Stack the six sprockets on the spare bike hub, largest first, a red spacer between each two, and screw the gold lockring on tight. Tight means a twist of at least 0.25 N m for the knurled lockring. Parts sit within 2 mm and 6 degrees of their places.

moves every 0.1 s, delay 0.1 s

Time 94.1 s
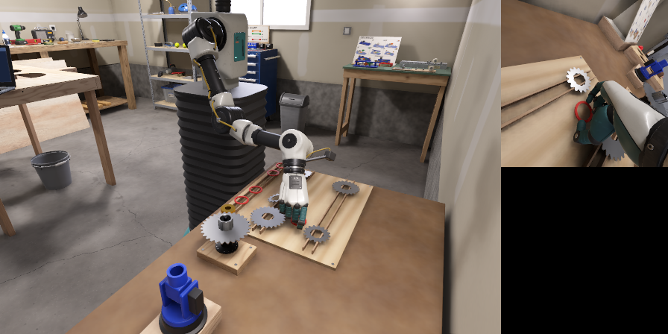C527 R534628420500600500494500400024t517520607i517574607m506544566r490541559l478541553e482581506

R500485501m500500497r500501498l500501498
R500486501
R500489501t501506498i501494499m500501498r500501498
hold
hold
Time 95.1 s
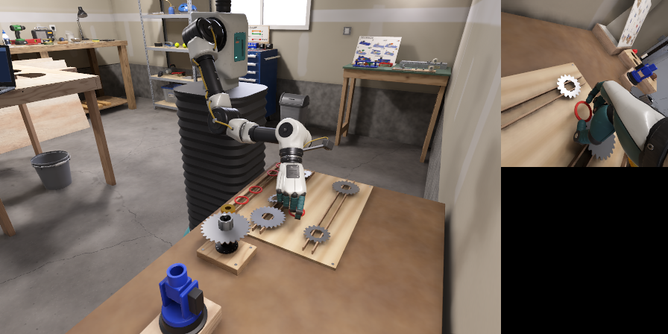C527 R532619419502600496494496400024t516520607i517573608m506545564r490543557l478541552e479581505

R475474490484501493500t500503499m500499503l500499502
R474476489483502492500i500497499
R472477488483502493500m500500501
R469477485485502494500t500504499i501496499
R465477481490502498500m500500499
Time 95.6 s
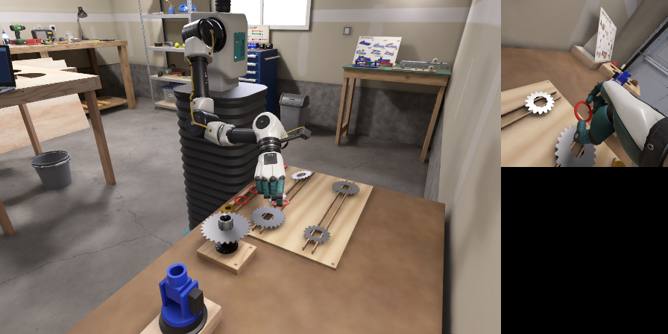C527 R519608411513595470490471405024t516520607i516573608m506544567r490542559l478540554e460585504

R460477476495503501500m500500499l501501499
R459481474501503505500
R461486475504504507500
R468491479509503509500r500500499
R475494483513503511500i500495499m500500499
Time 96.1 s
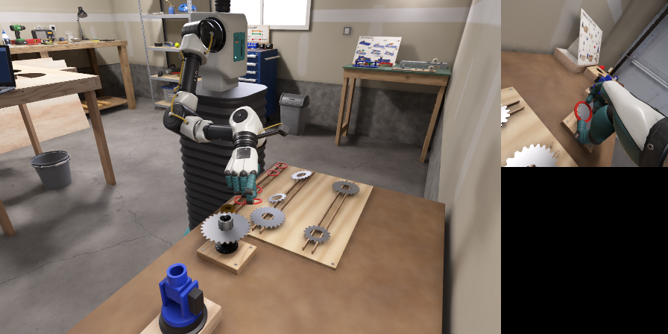C527 R501600400506594467487468406024t516520607i517573608m506544566r490542559l479541553e443578495

R481497486515503511500t500505498i500495498m500501498r500501498l500500499
R483500487515503511500i501494498
R485502489514502510500t501506499m500501498r500501498l500501498
R486502490512502509500
R487503491509501507500
